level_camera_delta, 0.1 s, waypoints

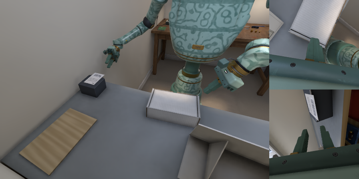R -195 447 813, -27 29 -92, 10 96 27, 30. L 295 388 447, -48 86 15, 8 -13 99, 0. Base. Camera 559, -2 64 77, 100 4 0

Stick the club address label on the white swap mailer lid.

R469513491501503501500 L499501500500501500500 B500500500
